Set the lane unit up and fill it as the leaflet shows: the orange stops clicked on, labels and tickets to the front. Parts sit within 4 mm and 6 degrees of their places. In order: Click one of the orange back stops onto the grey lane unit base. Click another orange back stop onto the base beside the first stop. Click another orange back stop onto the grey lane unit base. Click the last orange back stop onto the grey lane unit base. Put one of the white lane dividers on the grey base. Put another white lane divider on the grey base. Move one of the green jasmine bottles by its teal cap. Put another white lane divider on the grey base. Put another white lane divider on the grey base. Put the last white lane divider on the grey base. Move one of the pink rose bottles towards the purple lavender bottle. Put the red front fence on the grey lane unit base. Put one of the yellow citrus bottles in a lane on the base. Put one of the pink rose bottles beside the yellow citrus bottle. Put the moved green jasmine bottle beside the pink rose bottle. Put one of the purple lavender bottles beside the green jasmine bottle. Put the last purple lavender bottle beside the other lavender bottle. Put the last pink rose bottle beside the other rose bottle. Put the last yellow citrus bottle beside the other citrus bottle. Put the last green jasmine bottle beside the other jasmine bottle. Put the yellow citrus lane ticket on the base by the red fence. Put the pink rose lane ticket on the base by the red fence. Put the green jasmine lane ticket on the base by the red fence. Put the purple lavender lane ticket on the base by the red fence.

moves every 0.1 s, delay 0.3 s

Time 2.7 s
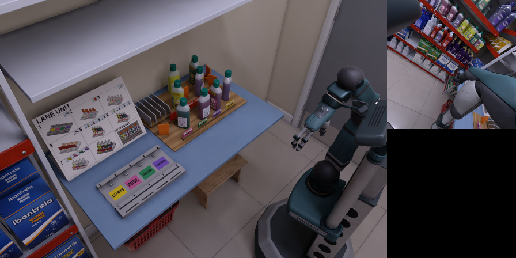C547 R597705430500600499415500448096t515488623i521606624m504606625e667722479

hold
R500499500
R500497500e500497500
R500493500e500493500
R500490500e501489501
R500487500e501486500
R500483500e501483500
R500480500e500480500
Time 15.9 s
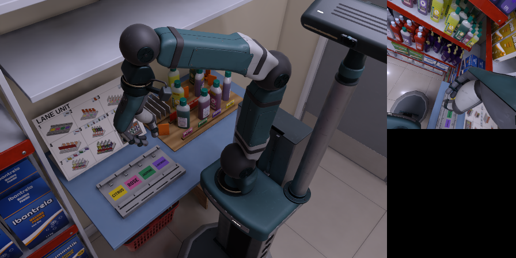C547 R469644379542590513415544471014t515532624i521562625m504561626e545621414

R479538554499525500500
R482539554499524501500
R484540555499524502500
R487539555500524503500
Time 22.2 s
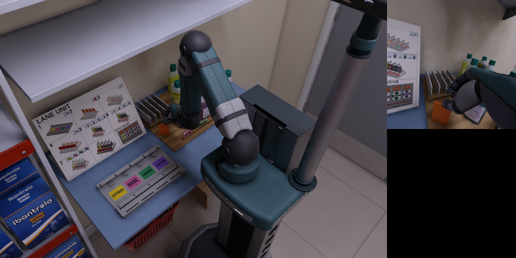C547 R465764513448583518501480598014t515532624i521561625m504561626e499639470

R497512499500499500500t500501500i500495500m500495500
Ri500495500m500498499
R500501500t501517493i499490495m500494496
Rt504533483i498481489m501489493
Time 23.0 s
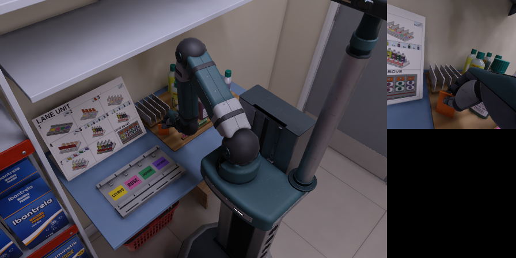C547 R463773512448584517499480598000t516540624i522553625m504553625e495648474

R500493500
R500485501
R499477505
R499473508500501500500
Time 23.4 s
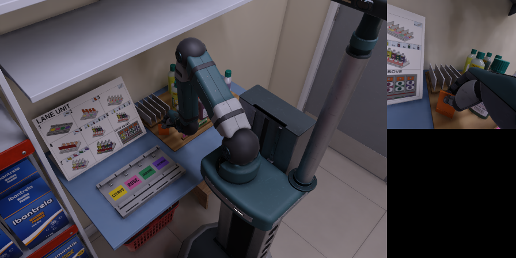C547 R463772513448584517499480598000t516540623i521554625m505553625e495648474

R499470507
R498470500500499500500
R489478483500496500500
R479490465499493501500
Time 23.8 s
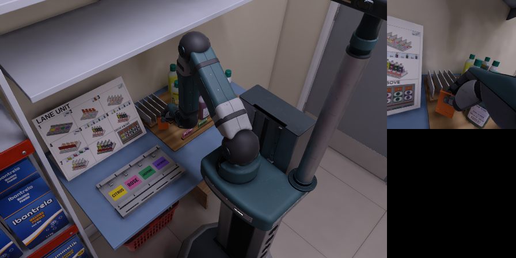C547 R463763515448584517499479598000t516540623i521554625m505553625e498640470

R471498453498490502500
R467502448498488502500
R466503446498487502500
R466504444497486501500
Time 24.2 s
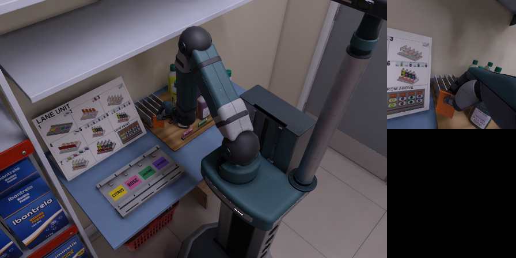C547 R457755506447583513493480598000t516540623i521554625m505553625e498632463

R465503444497486501500
R465504444497486502500
R465503444498486502500
R465503444498485501500
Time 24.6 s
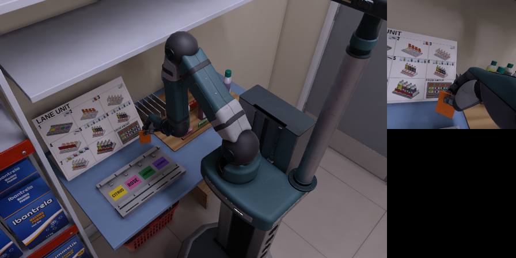C547 R444757484444583500476483595000t516540623i521554625m505553625e488632455

R464502445498485500500
R463503446498485499500
R463509449498485497500
R466516455498487495500
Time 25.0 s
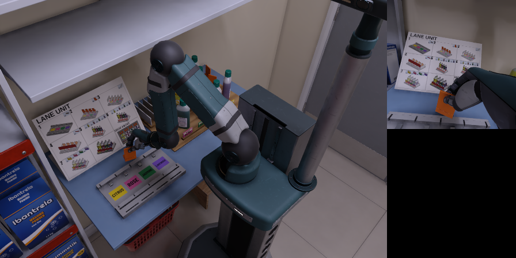C547 R430758461444582487457485589000t516540623i521554625m505553625e478633444

R474518467498490496500
R483515479499494498500
R492509489
hold
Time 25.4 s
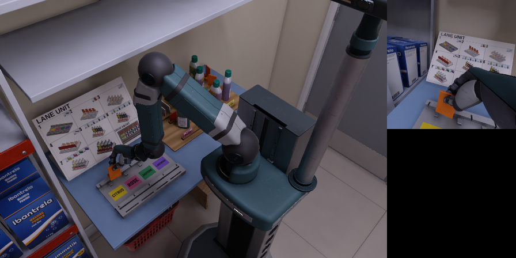C547 R416762442452584474440490579000t516541623i521554625m505553625e471635432

hold
R500499500500500500500
hold
R500500500
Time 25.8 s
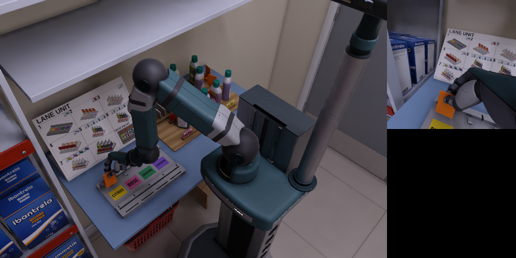C547 R413766438454584472437491577000t516541623i521554625m505553625e467638430

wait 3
R499506503501499498500t504538477m500484491
R498512505502499498500
R498512504
R500508501
R500505500500500499500
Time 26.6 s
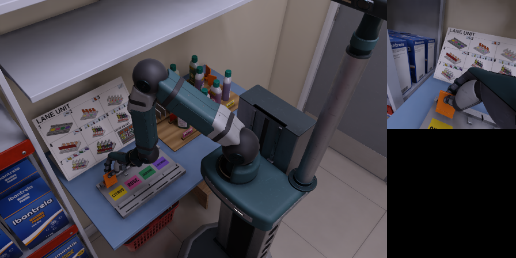C547 R413767439455585473436491577000t516540623i521554625m505553625e467639430

R500505500
hold
hold
hold
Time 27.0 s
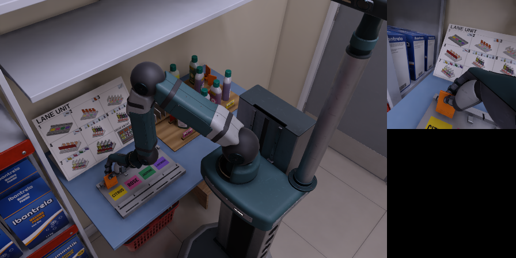C547 R413771439456586473436491576000t516540623i521554625m504553625e465642431

R501505500
R501511500
R500513500
R500514501
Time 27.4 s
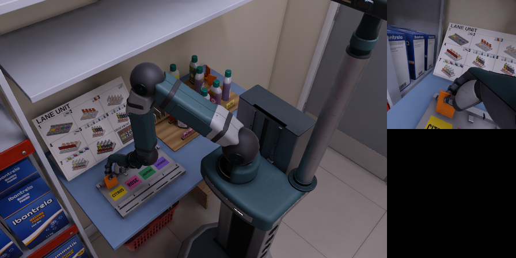C547 R413771439456586473436491576000t516540623i521554625m504553625e464643431

R500513502500500499500t505540476m501486492
hold
R498505504
R499500504
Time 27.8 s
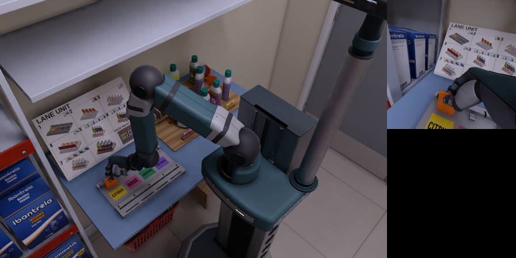C547 R413773438455585473436490576000t517539624i521552624m504552624e463645431

R499498504
R499497504
hold
hold
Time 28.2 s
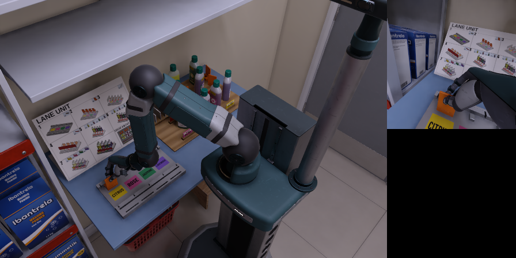C547 R413773438456586473435491576000t516539624i521552624m501552624e463644431

hold
hold
hold
hold
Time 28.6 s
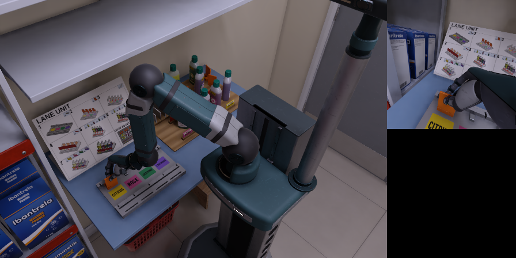C547 R413773439456586473436491576000t515539624i521552624m501552625e464644431

Rt505532484i499480490m504489494
R500499501t501512496i500493497m502496498
Rt500499500i500501500m499501500
Rt500497500i500503500m497503500
Rt500496500i500505500m499505500
R500498500t500491500i500512501m500512500
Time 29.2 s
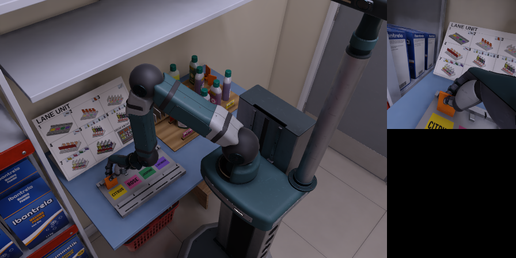C547 R413773439456586473436491576000t515538624i521553625m503553625e464644431

R501491500t500491500i500509501m501510500
R502482500t500495500m502507500
R509473498t500499500m502502500
R517469496501500500500
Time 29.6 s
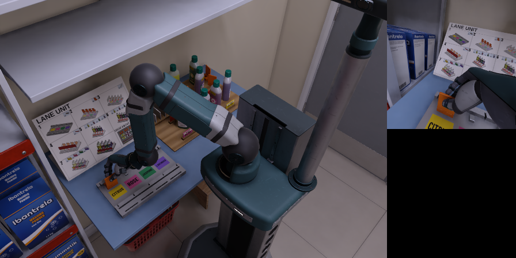C547 R413772439456586473436491576015t515531624i521561625m501561625e464643431

R522471494t500501500m501500500
R523477493499501500500
R515487495
hold
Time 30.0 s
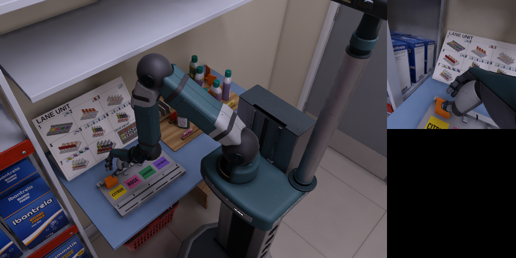C547 R418761438456586474436490576022t515528624i521564625m503565625e470634429

hold
hold
hold
R500498500
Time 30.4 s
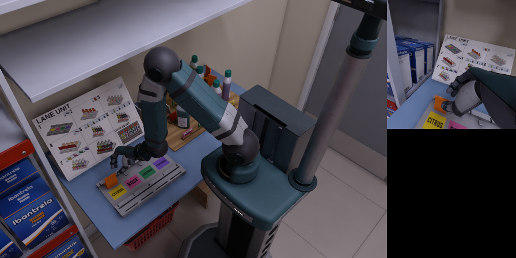C547 R423756437456586473437491577021t515528624i521564625m504565625e476628428

R500497500e500497500
R500497500
hold
hold
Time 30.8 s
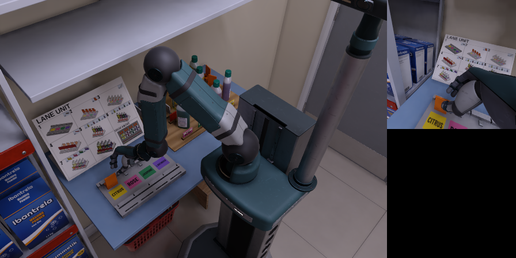C547 R422756437456586473437491577021t515529624i521564625m504565625e476627428

hold
B496500500
B490500500
B482500500
B475500500
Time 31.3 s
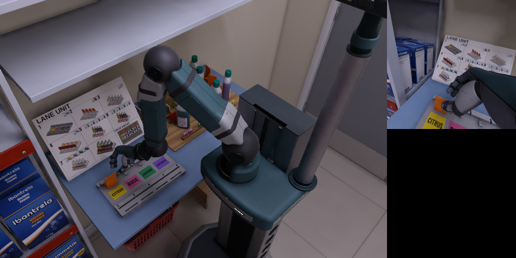C547 R423755437456586473437491577021t515529624i521564625m504565625e476627428

B468500501
B462500501
B456500501
B450500501
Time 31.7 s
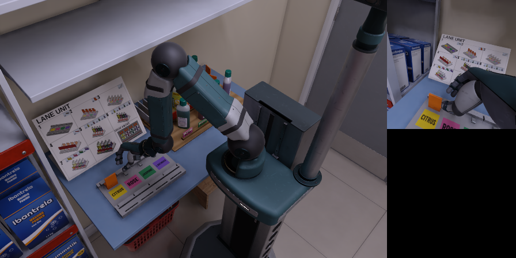C547 R429755442456586473437491577021t515529624i521564625m504565625e481627432

B445500501
B440500501
B435500501
B431500501
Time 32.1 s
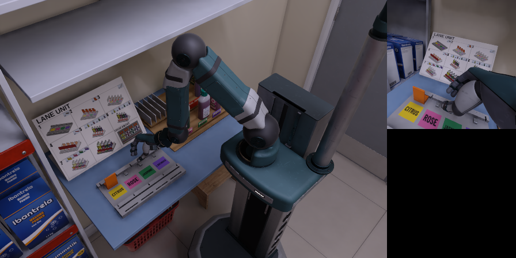C547 R443755454456586473436491577021t515529624i521564625m504565625e494627443

B429500501
B427500501
B425500501
B423500501
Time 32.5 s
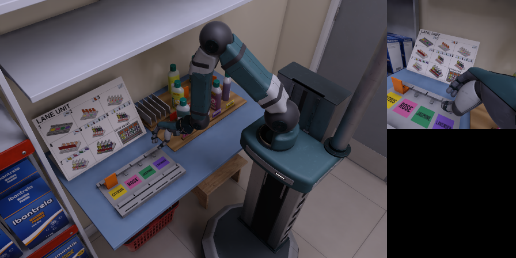C547 R463755472456586473436491576021t515529624i521564625m504565625e514627461

B423500501
B424500501
B425500501
B427500501
